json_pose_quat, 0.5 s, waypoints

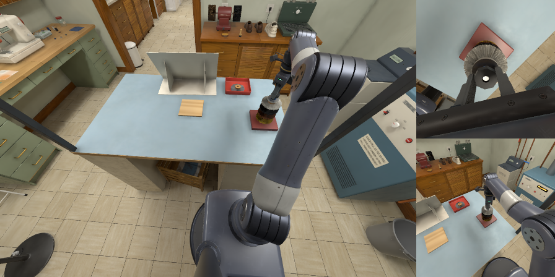R 600 -135 1047, 1 1 -100, 81 -59 0, 38. Base. Head 4 56. Camera 12 159 1492, 56 4 -83, 7 -100 0
{"arm": {"position": [0.600, -0.135, 1.047], "rotation": [0.003, -0.891, -0.455, -0.005], "gripper": 0.038}, "base": [0.000, 0.000, 0.000], "head": [0.068, 0.978]}

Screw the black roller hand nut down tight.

{"arm": {"position": [0.600, -0.138, 1.047], "rotation": [0.001, -1.000, -0.017, 0.002], "gripper": 0.028}, "head": [0.067, 0.976]}
